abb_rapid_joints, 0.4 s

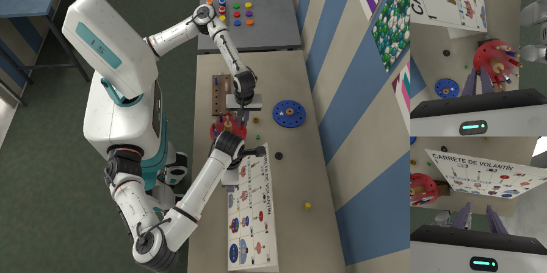R joints 134 55 -112 114 -62 94 60, 379 -249 315, 0 0 -100, -8 -100 0, 48. L joints 109 18 -105 92 108 -81 -24, 452 42 204, 0 0 -100, -100 9 0, 13. Torso joints 370. Base. Camera 358 -588 1226, -5 49 -87, 100 -4 -8
T_ROB_R: MoveAbsJ [133.6,55.0,-111.7,114.2,-62.3,94.2,60.0], vmax, fine, tool0;
T_ROB_R: g_MoveTo 48.2;
T_ROB_L: MoveAbsJ [108.5,17.5,-104.8,92.3,107.5,-80.8,-23.9], vmax, fine, tool0;
T_ROB_L: g_MoveTo 12.8;
Set_torso [370.3];
Set_base [0.0,0.0,0.0];

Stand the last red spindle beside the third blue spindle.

T_ROB_L: MoveAbsJ [107.6,17.5,-105.2,92.5,106.7,-80.1,-23.6], vmax, fine, tool0;
T_ROB_L: g_MoveTo 7.8;
Set_base [0.0,0.1,0.0];
